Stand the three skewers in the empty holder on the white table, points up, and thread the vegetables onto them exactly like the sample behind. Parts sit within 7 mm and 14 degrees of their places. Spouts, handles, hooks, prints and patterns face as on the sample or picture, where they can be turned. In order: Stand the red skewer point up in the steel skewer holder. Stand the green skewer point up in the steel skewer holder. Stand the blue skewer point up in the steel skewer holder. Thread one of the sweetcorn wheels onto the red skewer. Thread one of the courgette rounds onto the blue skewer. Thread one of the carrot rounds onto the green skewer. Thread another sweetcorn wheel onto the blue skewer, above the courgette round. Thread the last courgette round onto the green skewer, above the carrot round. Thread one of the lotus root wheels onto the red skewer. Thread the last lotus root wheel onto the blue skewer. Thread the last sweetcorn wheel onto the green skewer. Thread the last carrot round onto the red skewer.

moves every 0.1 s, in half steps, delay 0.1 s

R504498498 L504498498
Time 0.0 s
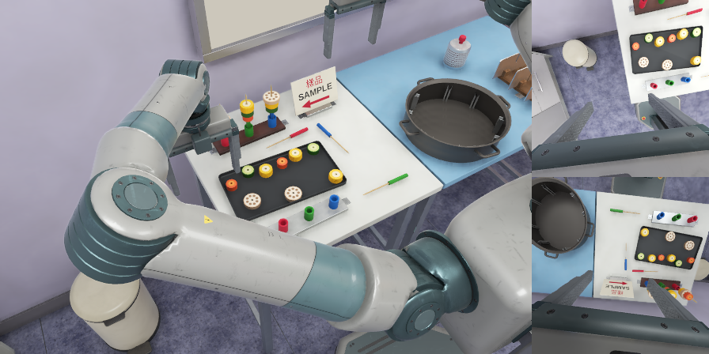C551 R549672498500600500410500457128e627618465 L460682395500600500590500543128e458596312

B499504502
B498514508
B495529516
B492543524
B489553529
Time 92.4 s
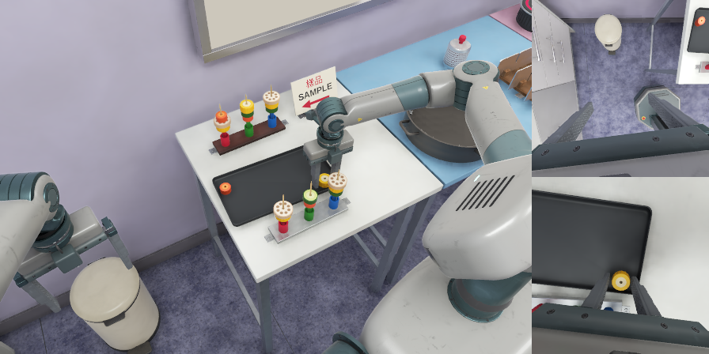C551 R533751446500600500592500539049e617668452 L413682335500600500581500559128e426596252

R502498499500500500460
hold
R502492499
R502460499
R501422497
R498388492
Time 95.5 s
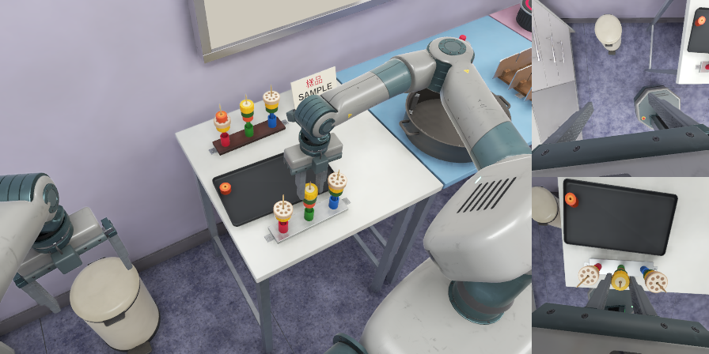C551 R519721415499600501592500539041e596652452 L413682335500600500581500559128e426596253

R506522499
R506506499
R504502500
hold
hold
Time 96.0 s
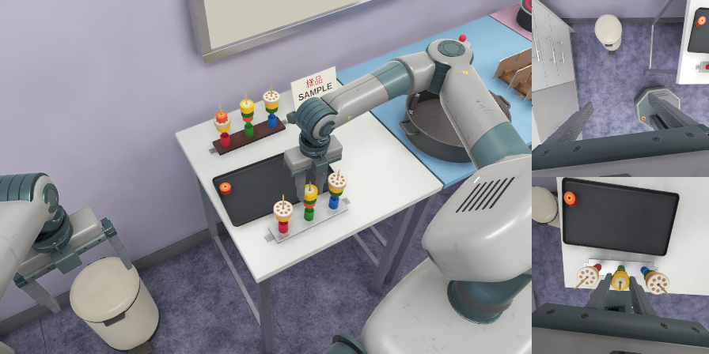C551 R519723415499600500592501539041e596653452 L413682335500600500581500559128e426596253

hold
hold
hold
hold
R504502500499500498514
hold
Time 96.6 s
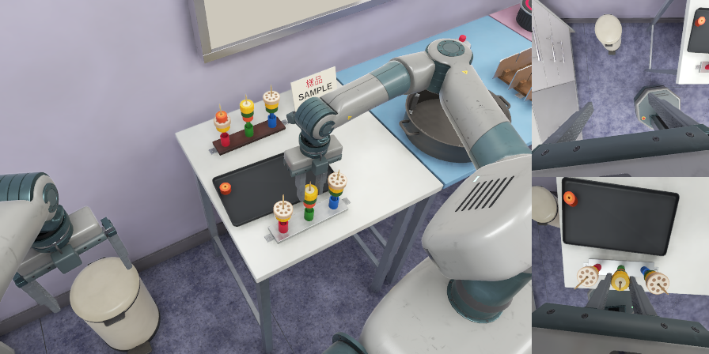C551 R519723415499600500592500539041e596653452 L413682335500600500581500559128e426596252

hold
hold
R494496516
R478492546
R452490572
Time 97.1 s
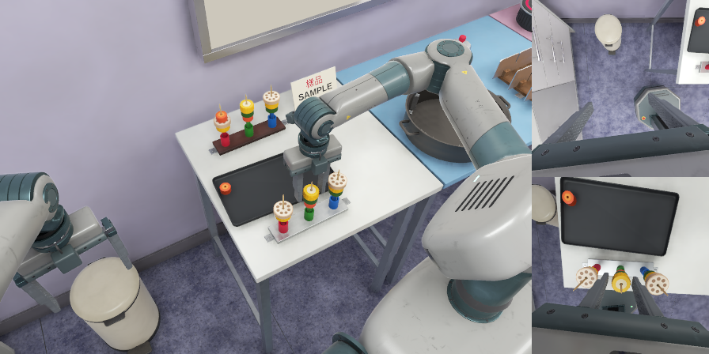C551 R519723416500600500592500539055e596653452 L413682335500600500581500559128e426596252

R428494581
R406502576501500502490
R390510562501500502500e414504483
R380516546
R376522533
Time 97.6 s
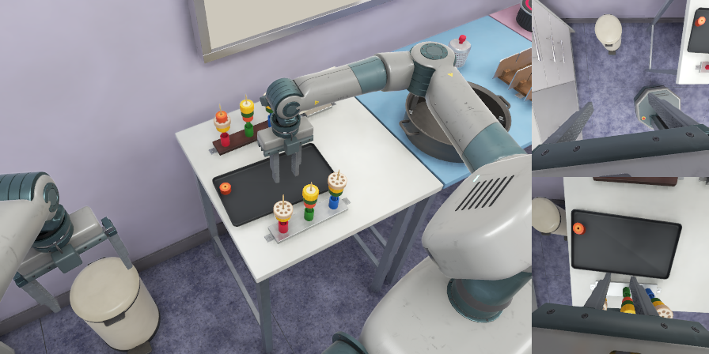C551 R502724431500600499592500539045e587654451 L413682335500600500581500559128e426596252

R374528525
R375536522
R379544520
R384554522
R396562523
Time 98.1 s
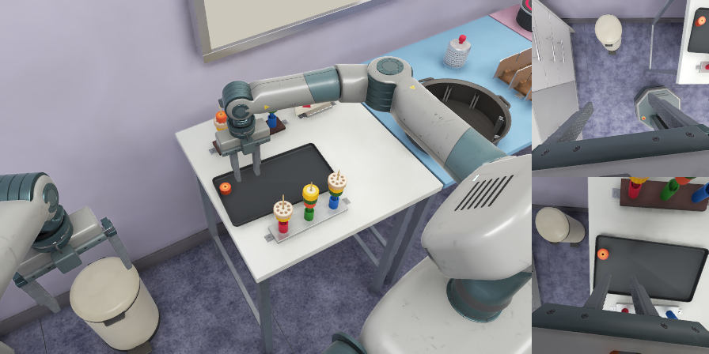C551 R476731437501600499592500539045e563657443 L413682335500600500581500559128e426596252

R413566522
R439556516
R469534508
hold
hold
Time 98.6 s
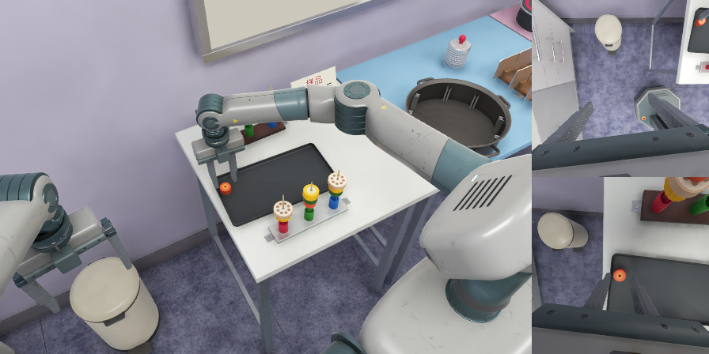C551 R461742441500600499592500539045e546665432 L413682335500600500581500559128e426596252

R503498501
hold
hold
R499516498500500500495
R499532498
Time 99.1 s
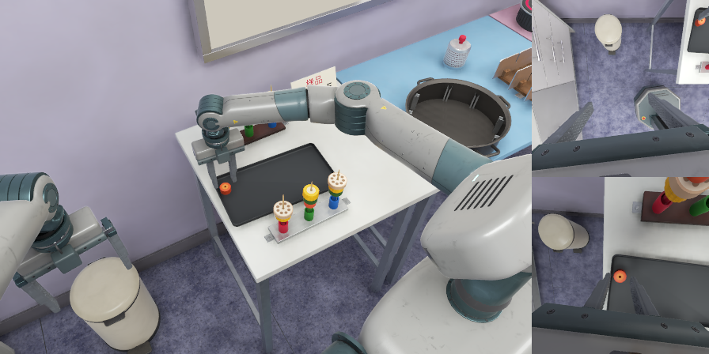C551 R461742441500600500592500539045e546665432 L413682335500600500581500559128e426596252

R501536497
R504526500
R518512505
R530504512
R533498513
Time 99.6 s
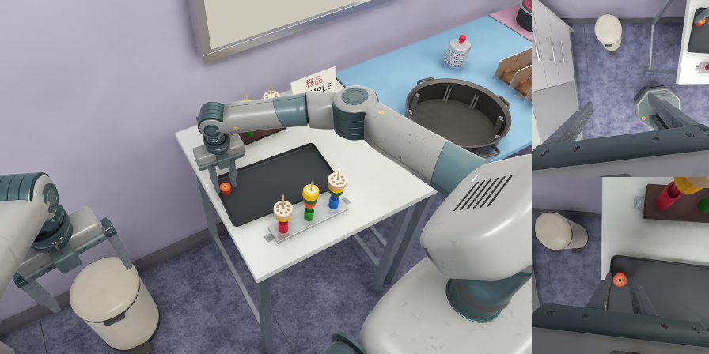C551 R461748441500600500592500539040e545668431 L413682335500600500581500559128e426596252

R527500509
R512508503
R502516499
R498516496
hold
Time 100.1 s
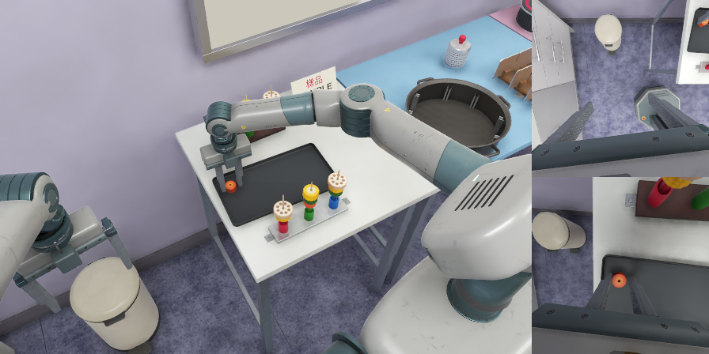C551 R465750443500600500592500539040e549669434 L413682335500600500581500559128e426596252

hold
hold
R504498500500500500461
R502498499
hold
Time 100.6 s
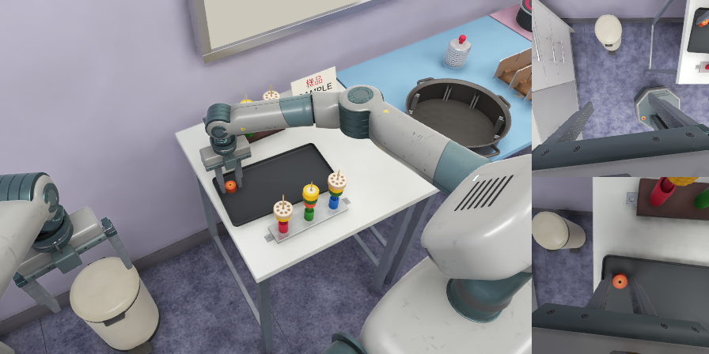C551 R464751443500600500592500539031e549670434 L413682335500600500581500559128e426596252

hold
R504478498
R505438497
R508398494
R516370488
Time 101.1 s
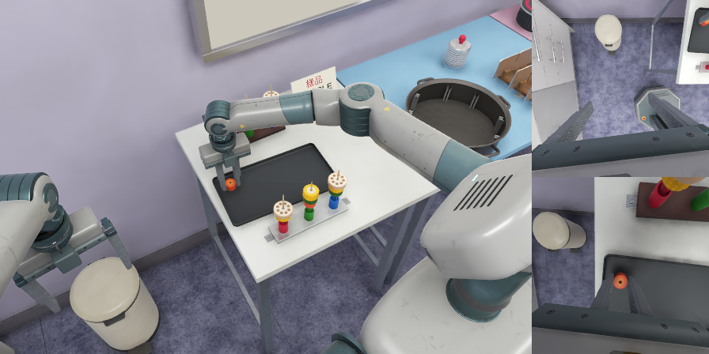C551 R464746442500600500592500539031e549668434 L413682335500600500581500559128e426596252

R529364473
R544366459
R560380445
R575396431
R585416417
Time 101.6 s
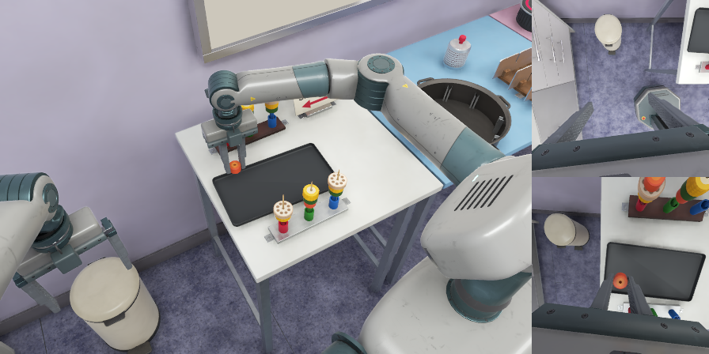C551 R472719435499600501592500539031e556653439 L413682335500600500581500559128e426596252

R594434408
R601452401
R604466399
R602482402e551484518
R594492410e542486513
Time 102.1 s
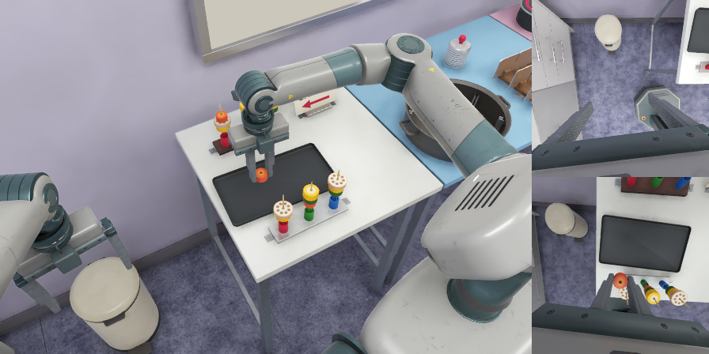C551 R489707418499600501592500539031e570645445 L413682335500600500581500559128e426596252

R573496430
R545500456
hold
hold
hold
